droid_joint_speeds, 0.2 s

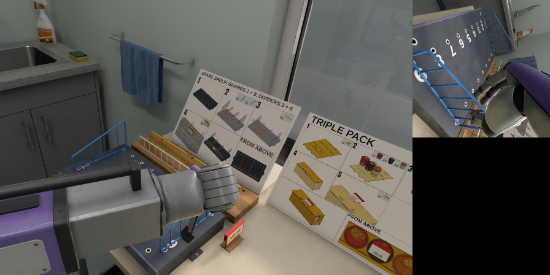R joints 11 90 97 47 -84 -130, 675 26 976, 50 15 -85, -27 96 1, 18, tips 15 32 122, 24 67 123, 7 63 122, -9 31 78, -19 32 70. Torso joints 657. Base. Camera 376 -385 1474, 51 68 -53, 82 -56 8

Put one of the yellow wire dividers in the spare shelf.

[0.00, 0.16, 0.004, -0.01, -0.10, 0.12, 0.77, 0.000, 0.000, 0.000, -0.005, -0.006, 0.001, 0.000, 0.000, 0.000, 0.000, 0.000, 0.000, 0.000, 0.000, 0.000, 0.000, 0.000, 0.000, 0.00]
